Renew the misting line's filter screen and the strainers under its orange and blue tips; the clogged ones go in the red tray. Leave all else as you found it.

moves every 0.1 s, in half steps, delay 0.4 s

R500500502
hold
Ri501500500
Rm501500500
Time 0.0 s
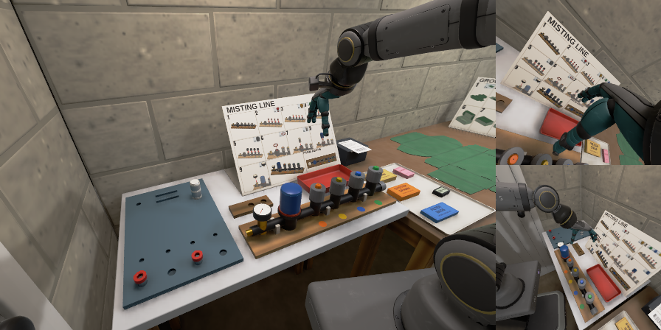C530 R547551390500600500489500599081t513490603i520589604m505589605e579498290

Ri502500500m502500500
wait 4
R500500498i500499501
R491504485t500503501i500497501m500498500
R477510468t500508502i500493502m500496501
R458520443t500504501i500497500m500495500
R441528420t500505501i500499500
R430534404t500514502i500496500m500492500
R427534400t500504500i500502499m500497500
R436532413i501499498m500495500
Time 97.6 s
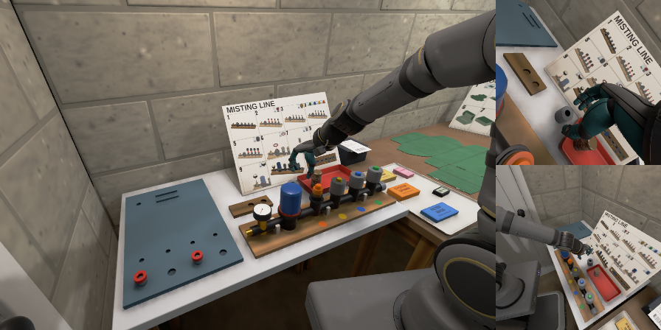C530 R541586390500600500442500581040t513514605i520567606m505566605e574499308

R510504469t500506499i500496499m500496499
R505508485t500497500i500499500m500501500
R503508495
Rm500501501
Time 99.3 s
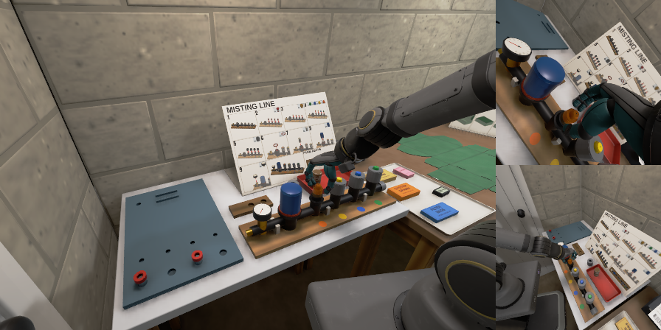C530 R547587371500600499442500581035t513516604i520563605m505563606e583498288

Rt500505500i500494500m500495500
Ri500495500
Ri500495500m500496500
Rt500503499i500499499m500499499
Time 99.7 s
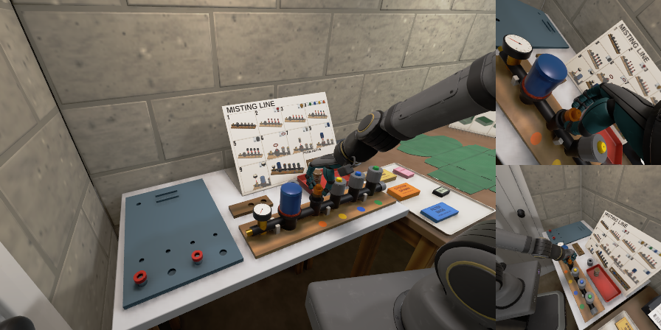C530 R547588371500600500442500581025t513521605i520559605m505558605e583498289

R500494500t501508498i500497499m500498499
R500484500t501513496i499495498m500496498
R502470500m500495498
R502462502i499493498m500494498
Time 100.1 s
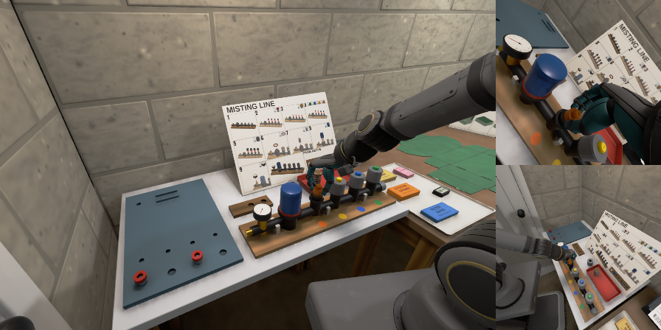C530 R547588371500600500442500581020t513522605i520555606m505555606e583498289

R502464502
hold
Rm500494498
hold
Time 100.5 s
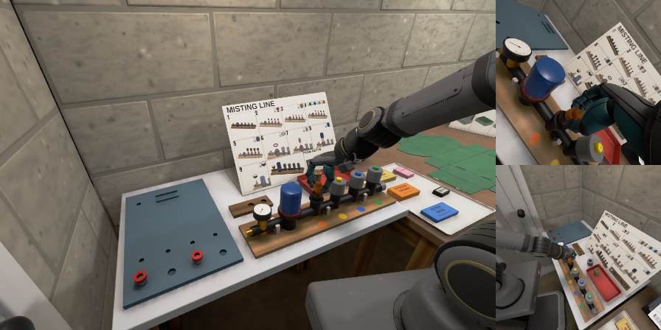C530 R547585371500600500442500581018t513525604i520555605m505555605e583498288

hold
hold
hold
hold
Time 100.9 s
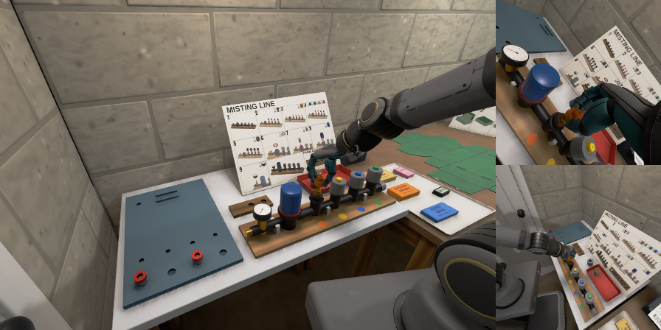C530 R547582371500600500442500581018t513524604i520555605m505554605e584498285

R500500502
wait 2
R490494512502492502500
R480494524502484502500
R464510544500472500500
R452534558500462500500
R442562569500454500500
R439582571502452500500
R442602567502454500500
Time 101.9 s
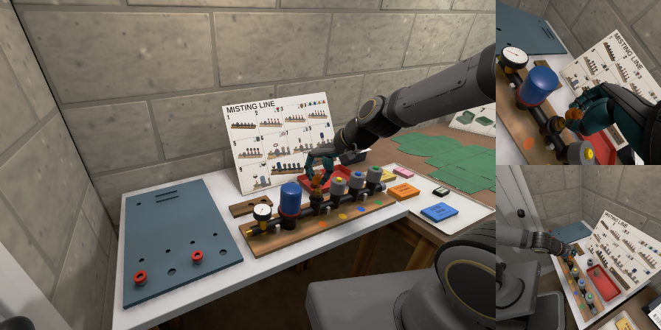C530 R545581373500600500438499578018t513524604i520555605m505554605e584498287

R450612559502460502500
R465606541500472502500
R481588526500484502500
R492564512
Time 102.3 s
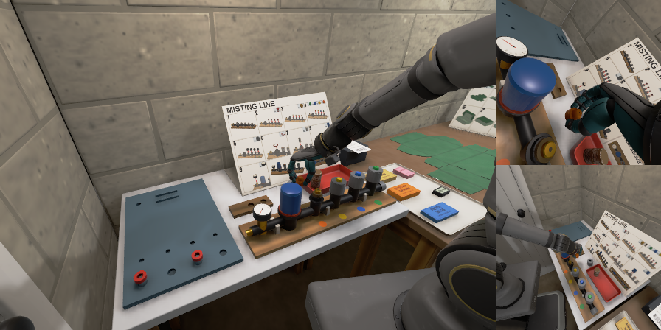C530 R536590383500600500421501561018t513524604i520555605m505554605e575499304

R499542504
R500524502
R500514500t500509498i499495499m500496499
Rt500503500i500498500m500498500
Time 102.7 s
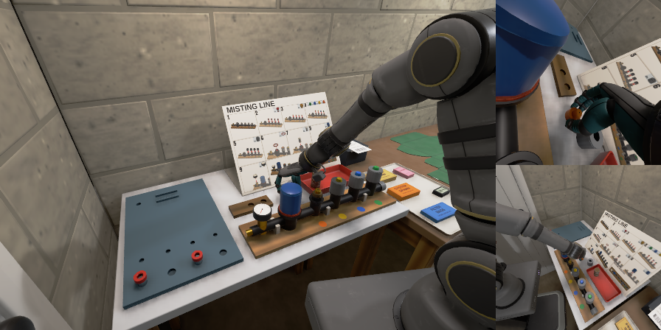C530 R530607390500600500412500548018t513524604i520555605m505554605e566506323

Rt500499500i500501500m500501500
Rt500499500i500501500
Rt500499500i500502500m500502500
Rt500498500i500503500m500503500
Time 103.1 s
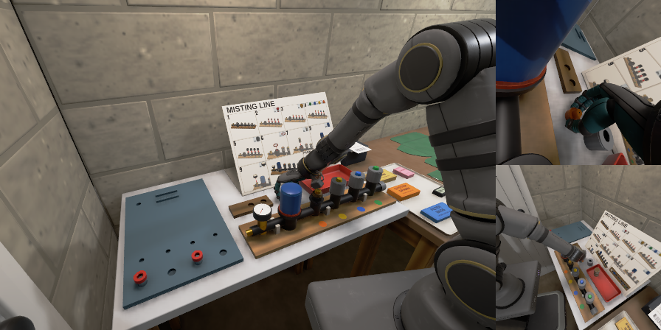C530 R530611390500600500412500548018t513524604i520555605m505555605e565508327

Rt500494500i500506500m500506500
Rt500493500i500506500m500507500
Rm500505500
hold
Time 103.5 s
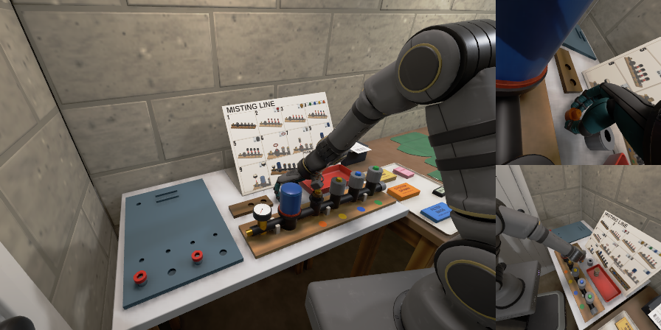C530 R530612390500600500412500548022t513522605i520557606m505556605e565508327

hold
hold
hold
hold
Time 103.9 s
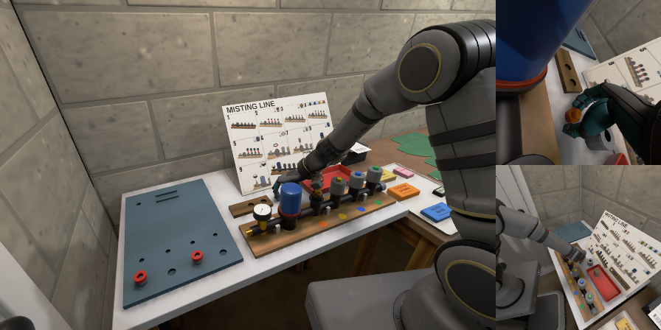C530 R530612390500600500412500548035t512515605i520563606m505563605e565508327

R502478502
R502452500
R507416495
R515392485
R533384463
R554390442500500500500
R569412425
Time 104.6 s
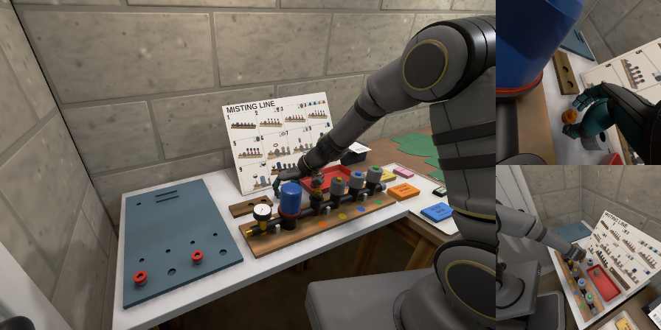C530 R530607390500600500412500548036t512515605i520563606m505563605e566507325

R574436418
R564464430
R549482448
R530494468
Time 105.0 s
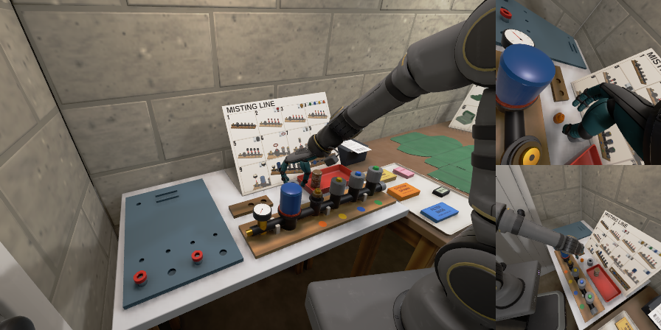C530 R535590384500600501412499548036t512515605i520563606m505564605e571501312

R518498480
R510500490
hold
R504500499
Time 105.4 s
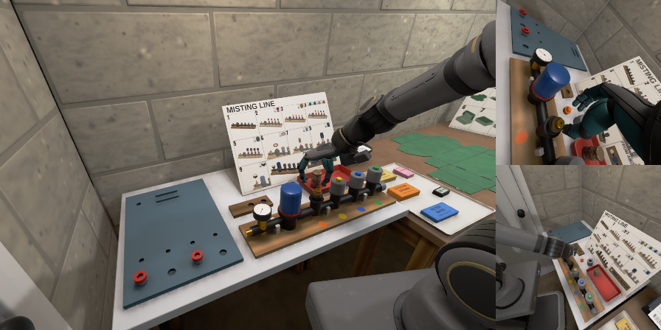C530 R545583373500600501412499548036t512515605i520563606m505564605e580498297

hold
hold
hold
R502512500
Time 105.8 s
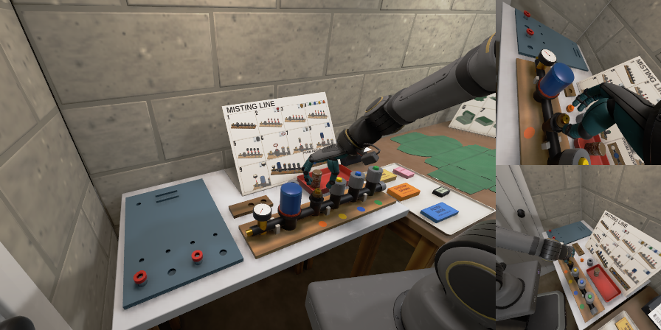C530 R547583371500600500412500548036t512515605i520563606m505564605e582498294

R502526500
R502536500
R502538500
R502530500
R502522502t500504500i499496500m500497500
R500514502t500510500i499491500m500491500
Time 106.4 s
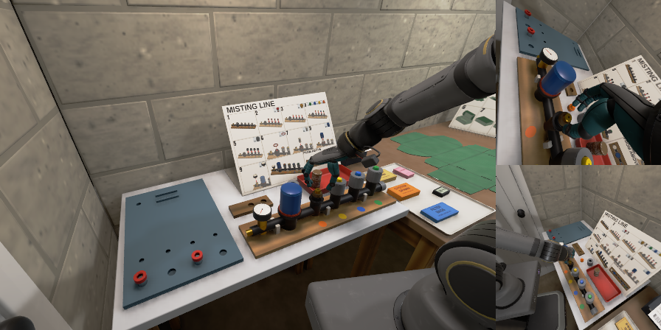C530 R547585371500600500412500548036t512515605i520563606m505564605e581498295

Rt500503500i500498500m500498500
R500504500t501507499i500497499m500497499
Rt500503500i500495500m500496500
Rt500504500i500495500
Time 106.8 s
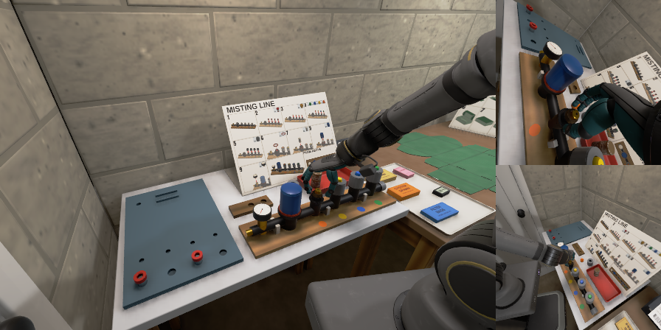C530 R547590371500600500412500547032t513517605i520561606m505562605e580498298

Rt500498500i500498500m500501500
Rt500504499m500498499
Rt501509498i499498499m500496498
Rt501508498i499497499
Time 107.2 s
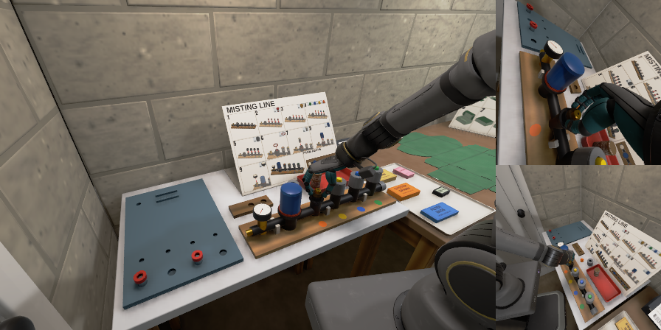C530 R547591371500600500412500548021t513523605i520556606m505558606e580498299

R502498502t501507498i499495498m500494498
R502492502
R502482502
R502464500t500507498i500495499m500494498
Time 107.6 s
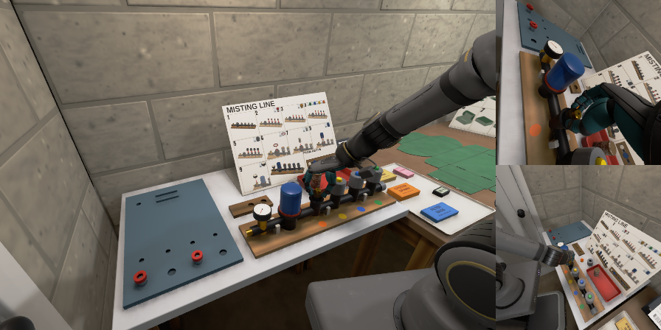C530 R547591371500600500412500548019t513525604i520556605m505558606e580498299

R500448500m500496499
R502446500
R502452502
hold
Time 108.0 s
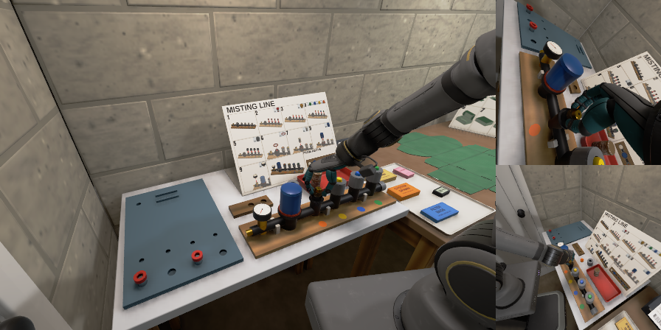C530 R547590371500600500412500548019t513524604i520555605m505556605e580498298

R500484502
hold
hold
hold
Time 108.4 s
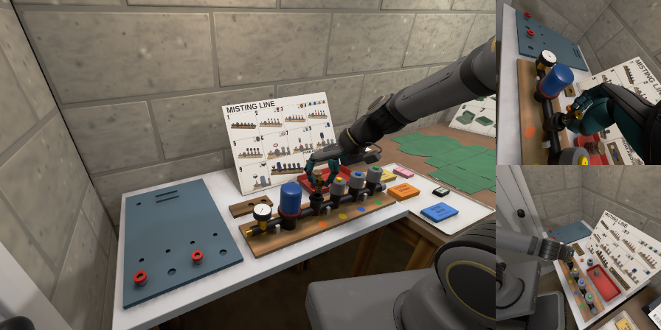C530 R547582371500600500412500548019t513524604i520554605m505557605e582498293

hold
R504482507
R510466518500504500500
R526460550500510500500
R545470583500516500500
